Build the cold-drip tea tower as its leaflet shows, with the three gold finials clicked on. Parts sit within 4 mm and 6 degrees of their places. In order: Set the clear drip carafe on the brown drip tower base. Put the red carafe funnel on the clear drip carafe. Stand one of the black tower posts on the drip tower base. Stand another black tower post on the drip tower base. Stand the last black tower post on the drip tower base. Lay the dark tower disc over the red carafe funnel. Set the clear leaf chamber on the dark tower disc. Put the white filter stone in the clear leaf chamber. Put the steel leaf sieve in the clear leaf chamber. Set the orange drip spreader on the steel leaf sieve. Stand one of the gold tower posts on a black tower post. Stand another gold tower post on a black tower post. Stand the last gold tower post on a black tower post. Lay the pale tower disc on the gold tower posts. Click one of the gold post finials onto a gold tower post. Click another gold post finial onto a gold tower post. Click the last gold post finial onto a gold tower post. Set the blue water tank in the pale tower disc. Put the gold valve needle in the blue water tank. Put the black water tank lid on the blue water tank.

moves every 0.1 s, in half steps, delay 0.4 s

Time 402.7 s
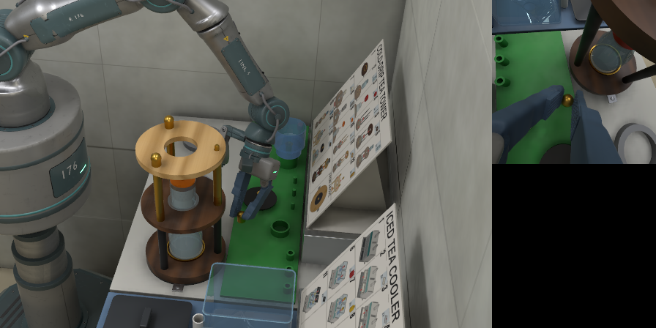C539 R502776560473587459417501556019e459649593

R499386496500508500500
R497386492500510500500
R494386489498510501500
R492386486498510501500
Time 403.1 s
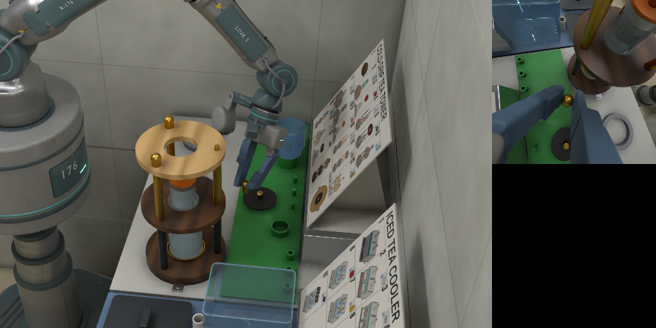C539 R503755561471587460420501560019e451636593

R483388480500508503500
R478390474501508502500
R468396464500508500500
R460406455499508501500
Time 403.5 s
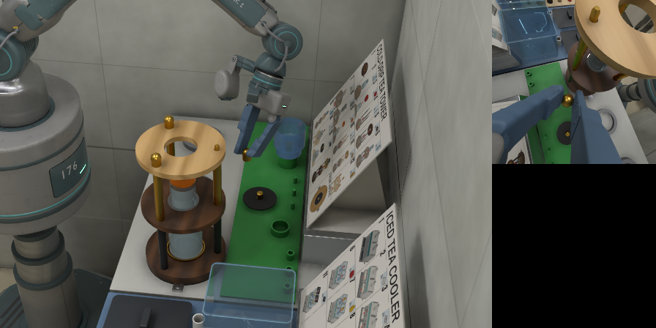C539 R502729559468587462425501566019e442625593

R446434441499506501500
R439466433499506501500
R450506448500504500500
R472532472500504500500
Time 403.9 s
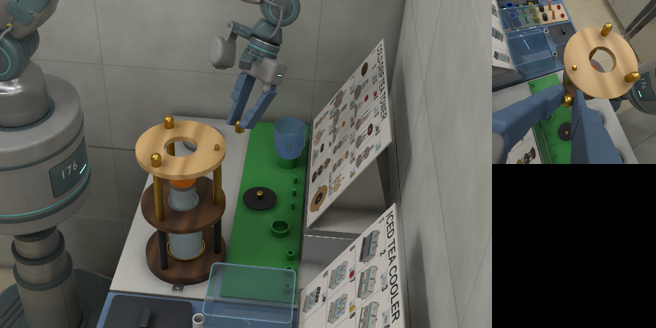C539 R496710552466587464428500569019e432617590

R489528492
R496510499
hold
hold
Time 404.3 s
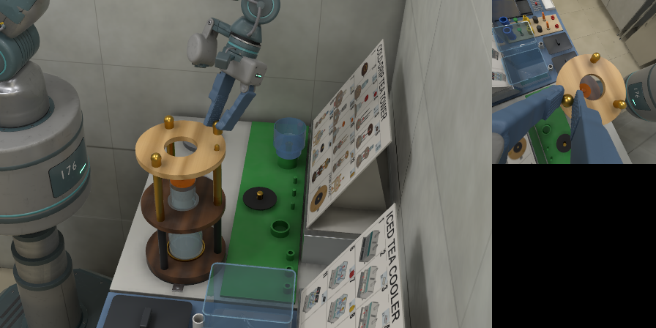C539 R487709541465587466430500572019e426613586

hold
hold
hold
R500502503
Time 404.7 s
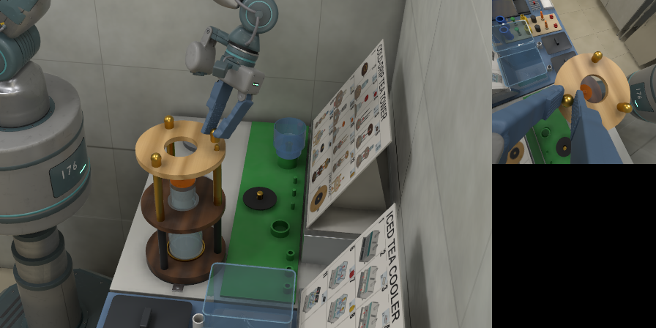C539 R486711541464587466431500572019e427613586

R503508503497500500500
R503512503
R500510503
R499510501
R497510500
R497514500
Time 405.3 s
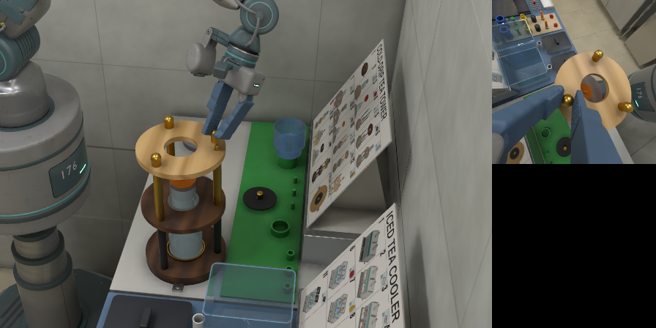C539 R487712541464586465431501572019e428614586

R497514500
R496516499
R496514499
R494520497
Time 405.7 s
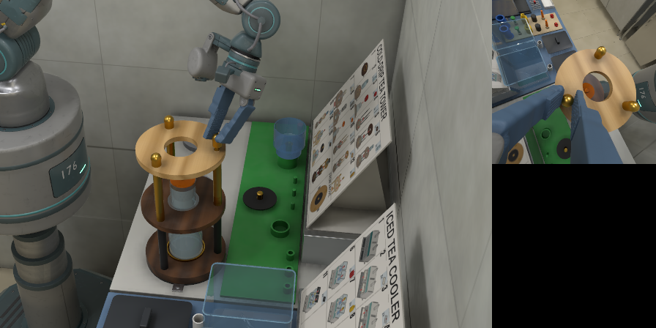C539 R487715542464586464431501572019e429615586

R494524497
R494524497
hold
hold
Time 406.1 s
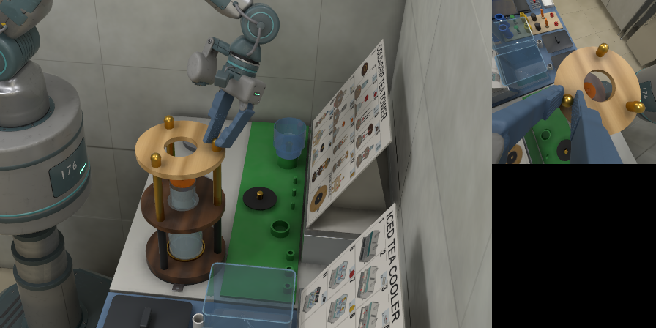C539 R487717542465586464431502572019e430616585

R494518497
R494510500
R494500500
R496490502
R496488501
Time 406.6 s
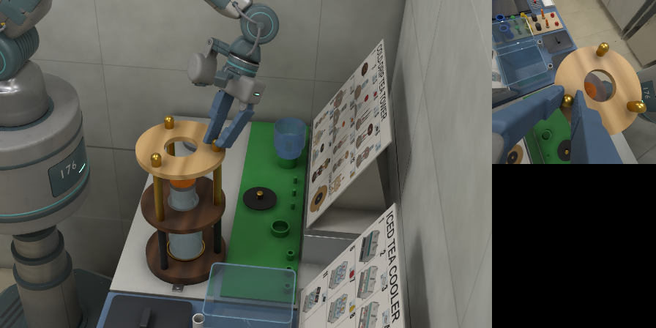C539 R487717542465586464431502572018e430616585

hold
hold
hold
hold
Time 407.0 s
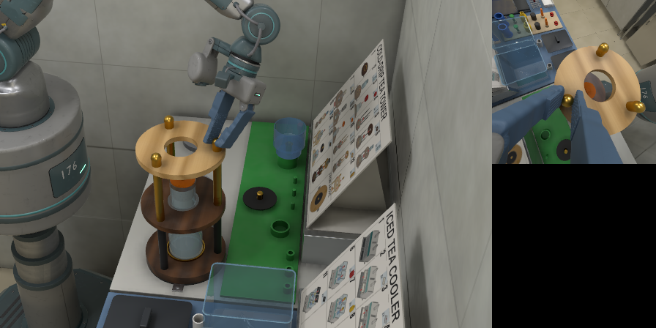C539 R487717542464586465431501572019e429615586

R500500500
R500504500500500500510
R499504501
hold
hold
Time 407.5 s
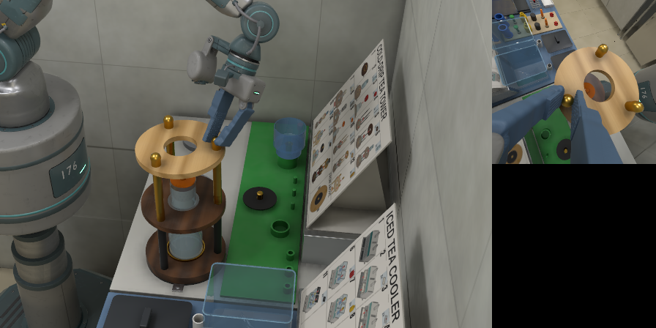C539 R487716542464586464431501572018e429615586

hold
R496494501
R496488504
R503474517501500499500
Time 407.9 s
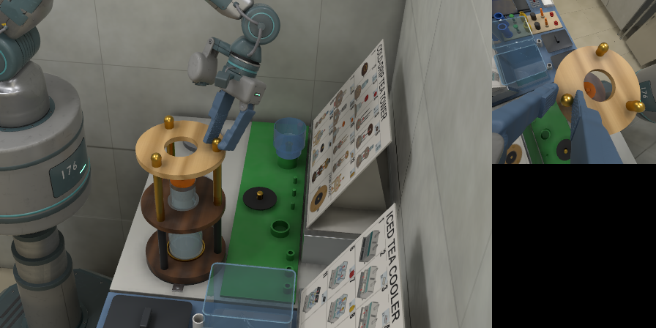C539 R487717542464586464431501572029e430616586

R516466532503500497500
R535488556504502496500
R548520577507502493500
R557542588510502490500
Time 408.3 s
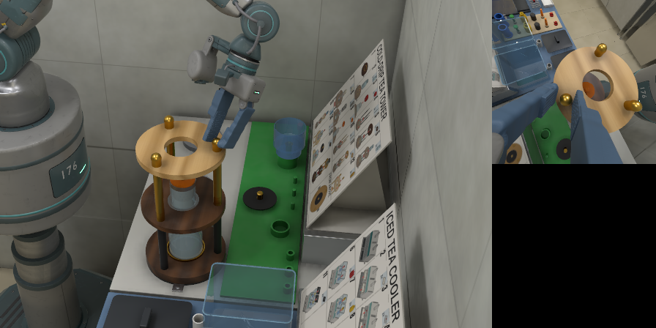C539 R487715543465587465431501572029e429615586

R556546589511504488496
R553548589512504487500
R556550587514504485495
R555550585515504484500
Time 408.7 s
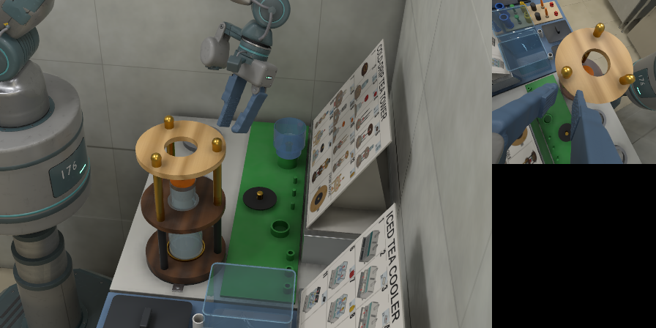C539 R497717558469590469431501573029e433617591

R555552585515506484500
R553552585515506484500
R554554584514504483500
R554554585514504483500
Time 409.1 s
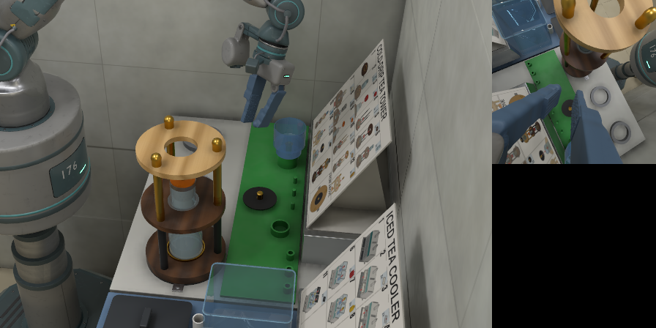C539 R510728577476595478434501575024e440623596

R553554583514504483500
R553556583513504485500
R552558581513504485500
R551560580511504486500
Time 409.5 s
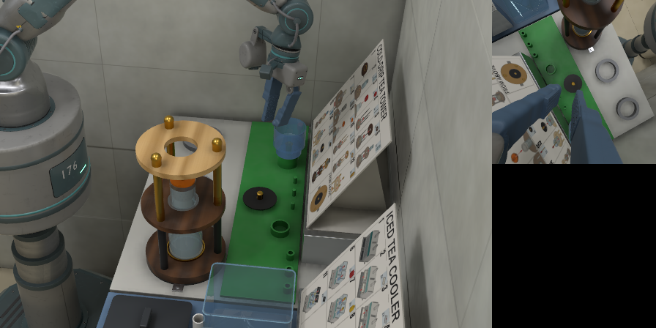C539 R522739595486598488437500577024e447630602

R548558574510504487500
R538552558507502491500
R525542540505502494500
R511522519
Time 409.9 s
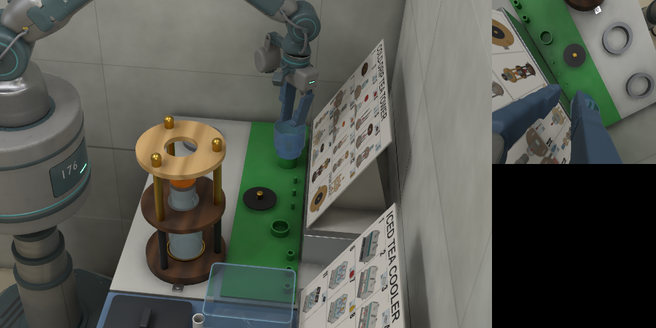C539 R533752613495600496439500579024e454640608

R504506505502500497500
R498496499
hold
hold
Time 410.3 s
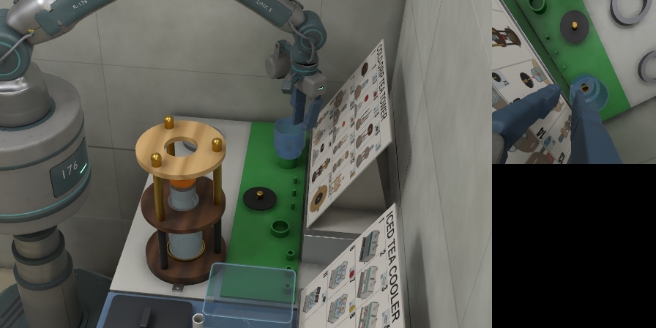C539 R539761622499600499440500580024e458648612

hold
R496522499
R494544498
R494554498
R497544498
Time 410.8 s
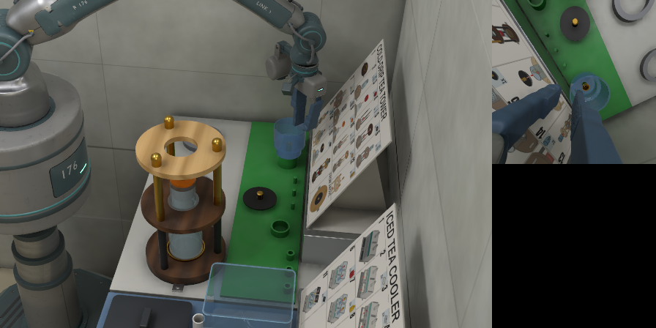C539 R540761622500600500440500580024e458648612

R498534496500500497500
R501524496
R501512496
hold
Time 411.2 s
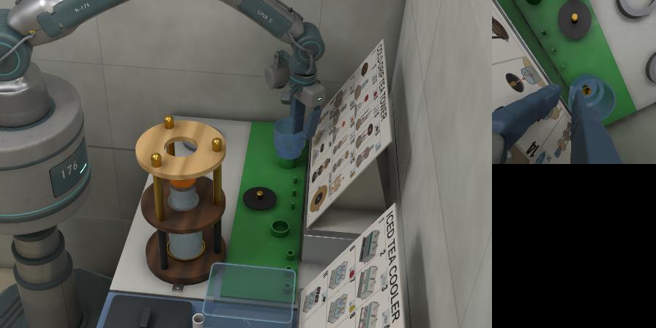C539 R539770622500600500440500580024e461653612

hold
R496496499500500500477
hold
hold
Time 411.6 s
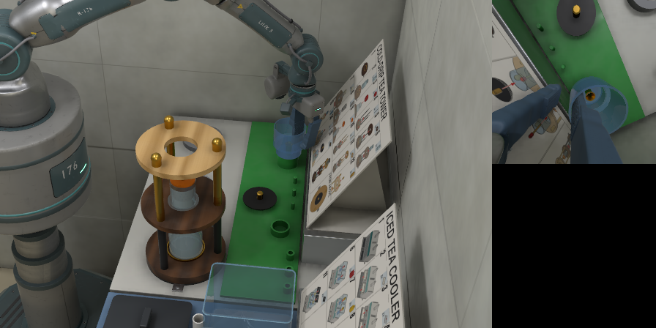C539 R540775621500600500440500580024e462655612

hold
hold
hold
hold
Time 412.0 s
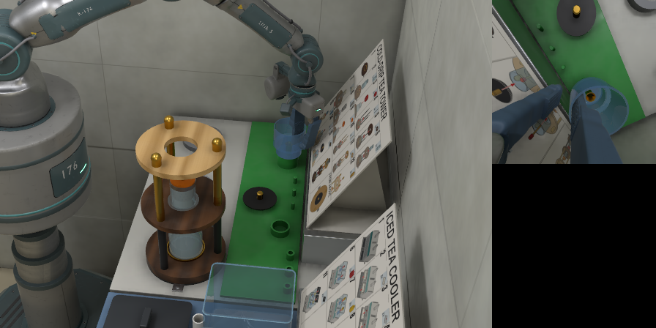C539 R540775621500600500440500580005e462655612

hold
R498472499
R497446498
R494416495500496500500
R488402489500490500500
R480394474500484500500
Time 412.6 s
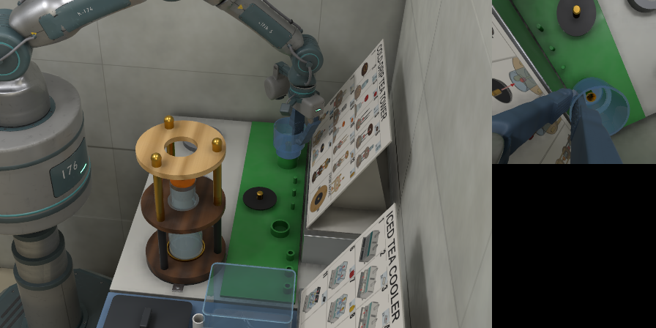C539 R540775621500600500440500580005e462654612

R469396462502480501500
R461400453502476501500
R456406447500474503500
R453412442499472501500
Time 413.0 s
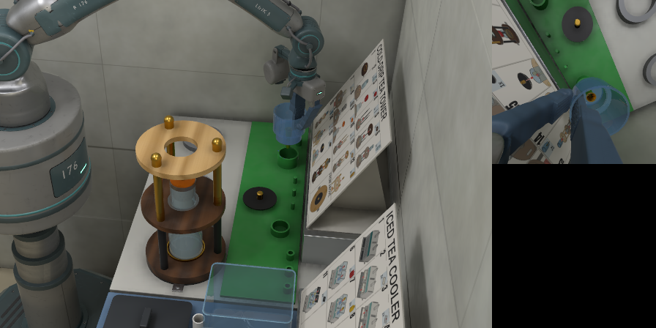C539 R538755619501600500435501576005e455642610

R452414439498470501500
R450416435500468500500
R447420434501466502500
R445424433499466503500
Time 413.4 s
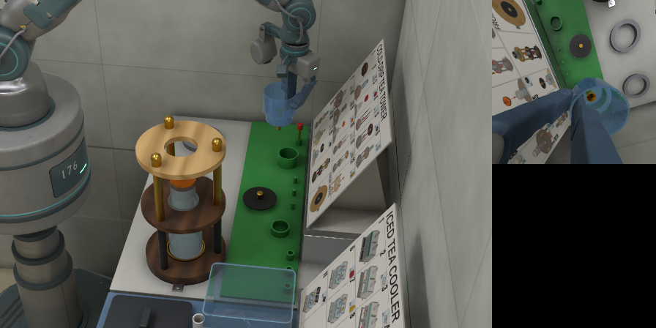C539 R529735608501600500421501562005e444627604

R444426432498466501500
R443428431498466501500
R442430428501466502500
R442434425501466502500
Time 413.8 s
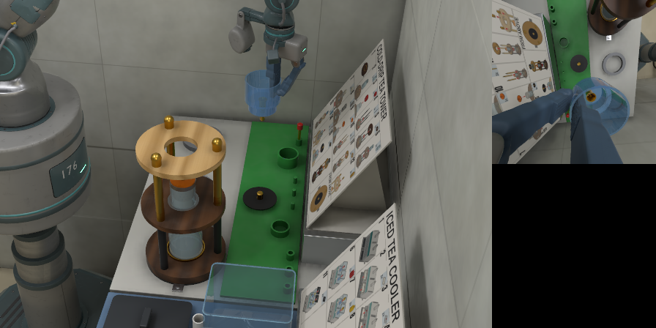C539 R519719594501600500409501541005e431615598

R441436423500466502500
R439440423498468500500
R436444422498470500500
R435450418498472502500
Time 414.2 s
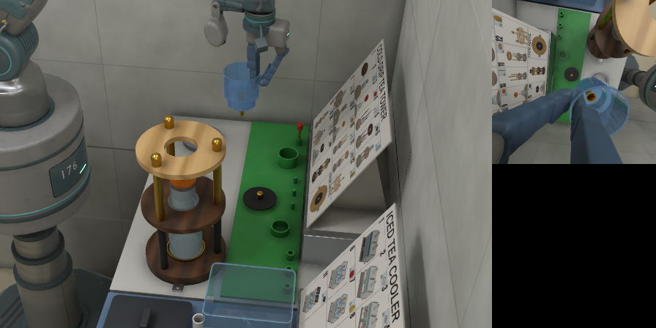C539 R508706581501600500402501519005e418607593

R435460417500474502500
R434480415500476502500
R437502420500478502500
R454526444498484502500
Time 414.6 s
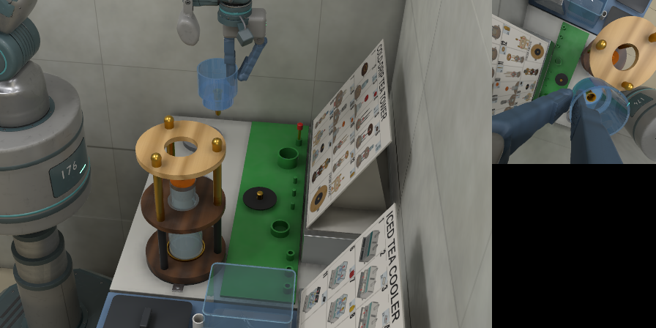C539 R495694565501600500400501496005e406602589

R475540470498490502500
R492530490
hold
hold
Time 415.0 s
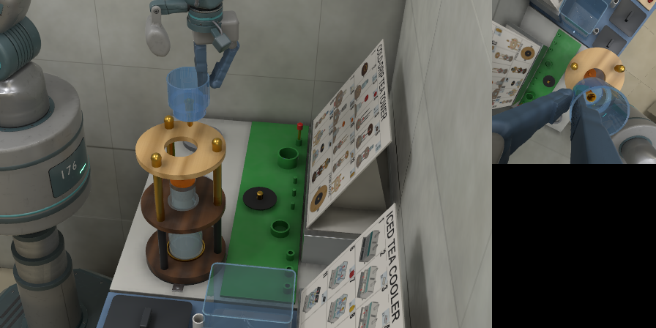C539 R482692548501600501402501479005e400600586

hold
hold
hold
hold
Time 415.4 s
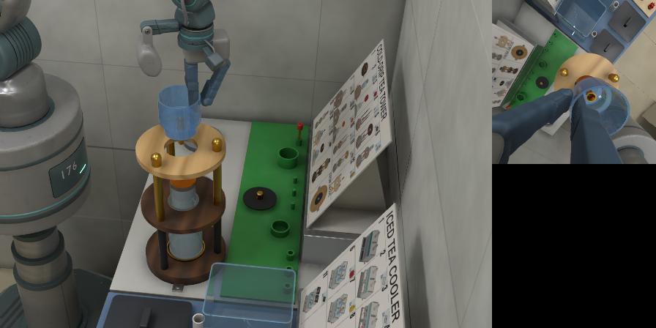C539 R481697545500600500403500476005e401601585

hold
R497498503
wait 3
R500512502498500500500
R500528502
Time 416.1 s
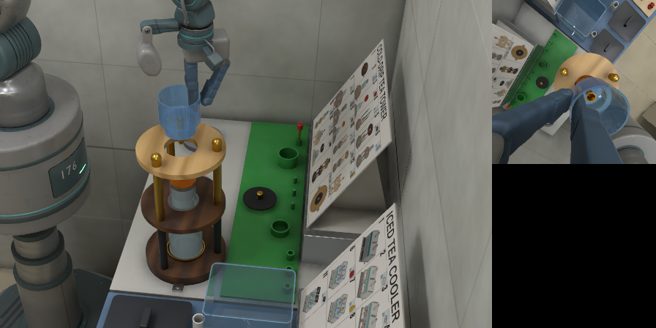C539 R481697545500600500403500476005e401601585

R498532500
R498524500
R498516501
R498510501
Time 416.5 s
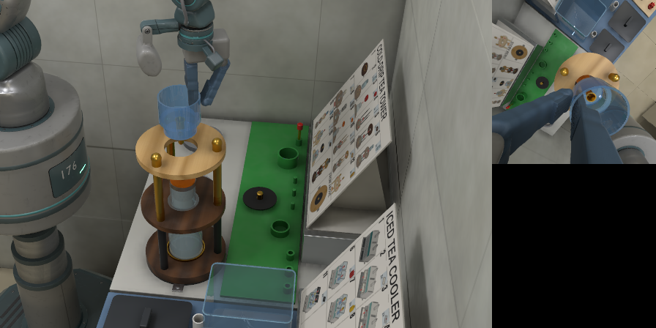C539 R481699546500600499403500476005e402601585

R498508501
R498510500
R498514501
R498520501
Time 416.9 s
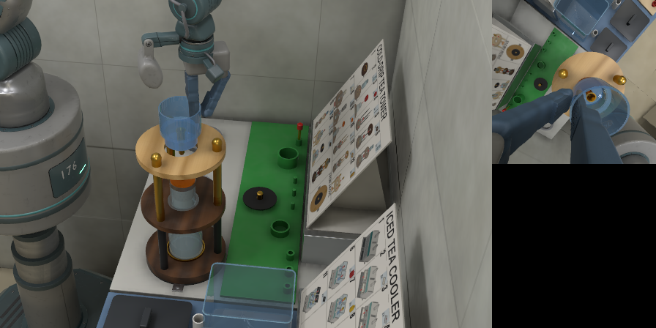C539 R481705546500600499403500476005e403602584

R498524501
R498528500
R498524500
R498516501
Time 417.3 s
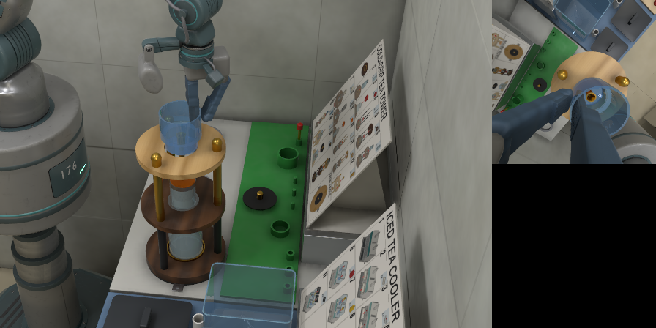C539 R481708545500600499403500476005e404602584

R498506501
hold
hold
R498500501498500500510
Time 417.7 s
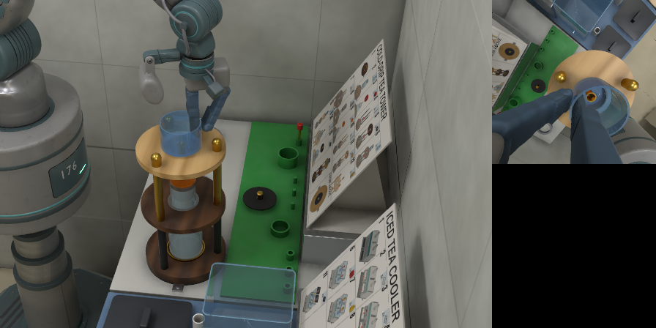C539 R481714545500600499403500476005e407603583

R498500501498500500509
hold
hold
R498496501
R496492501
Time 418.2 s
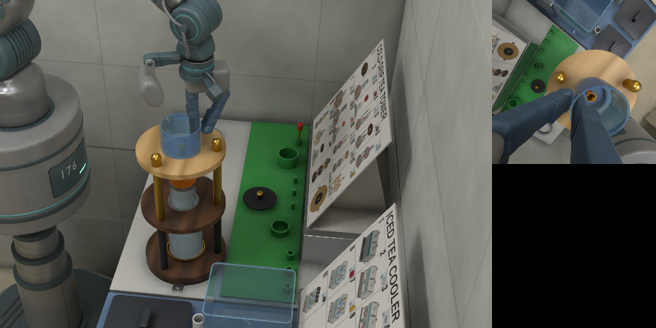C539 R481714545500600499403500476008e407603583

R494480500
R496450501
R504426509500496500500
R518426535500490500500
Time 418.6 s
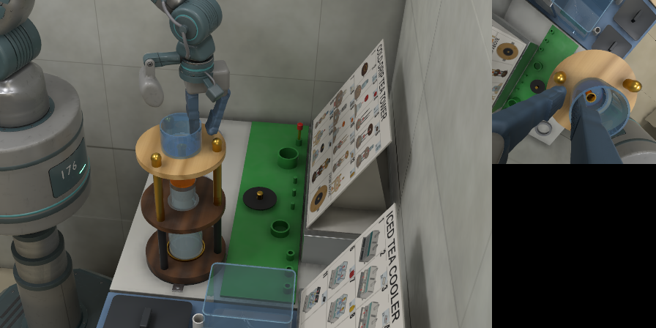C539 R481714545500600499403500476015e406603583

R536446561500484500500
R547482582499480502500
R553512591502478501503
R554532590502476501500
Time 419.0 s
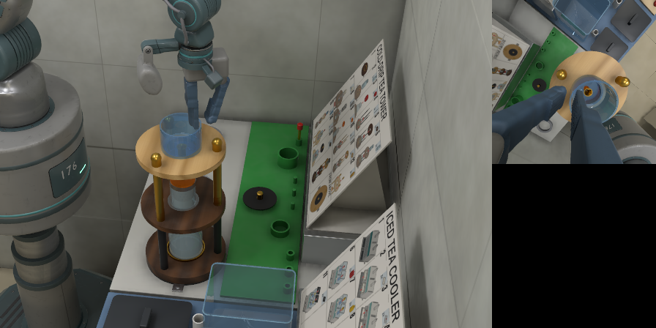C539 R481703547501600498403500474015e402601586

R552540589501472498506
R550546587501470498500
R548548585503470499503
R548550583503470499500
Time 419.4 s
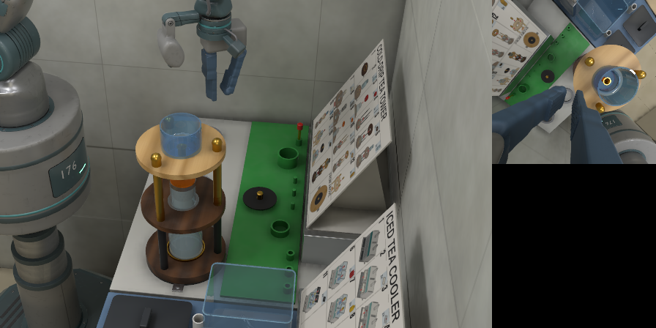C539 R492701564500600499408499460015e408603590

R548554582501468498500
R546556581501466498500
R548558579501466498504
R547558578501466499500
